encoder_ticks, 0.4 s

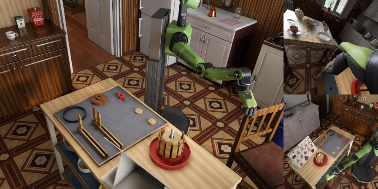R joints 78 45 39 -81 24, 593 -663 235, 12 1 -99, 45 -89 5, 15, tips 15 26 124, 16 68 125, 7 44 74, -10 40 66. Torso joints 605. Base. Camera 387 -1815 1093, -26 76 -59, 94 35 3
2930,2561,2496,1124,2323,15,15,26,124,16,68,125,7,44,74,-10,40,66,605,0,0,2048

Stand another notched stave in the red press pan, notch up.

2931,2562,2496,1123,2322,15,15,26,124,15,68,125,7,44,74,-10,40,66,605,-4,0,2023
